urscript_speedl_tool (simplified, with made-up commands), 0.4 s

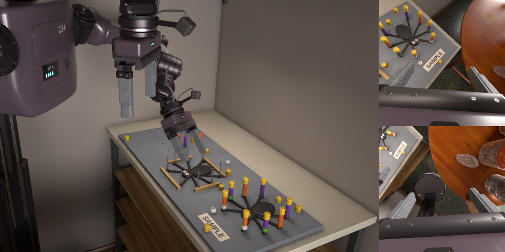R -83 247 670, 0 100 0, -24 0 -97, 110. L 33 513 967, 48 77 -42, -43 -21 -88, 110. Base. Camera 745, 2 40 91, 100 -4 0

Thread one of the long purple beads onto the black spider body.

right: speedl(in_tool([0.000, 0.000, 0.000, 0.00, 0.00, 0.00]), a=5)
right: rq_move(0)
left: speedl(in_tool([-0.008, -0.109, 0.027, 0.44, 0.27, -0.24]), a=5)
left: rq_move(0)
set_base([0.000, 0.000, 0.000])
